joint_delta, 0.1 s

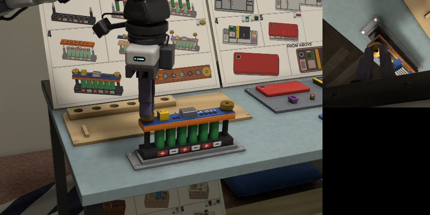R joints -50 93 78 116 82 99 155, 667 -63 108, 0 0 -100, 67 74 0, 12. Torso joints 612. Base. Camera 297 -695 438, 49 77 -41, 85 -53 1

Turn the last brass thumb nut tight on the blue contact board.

R502491502499509502621499 B500500500
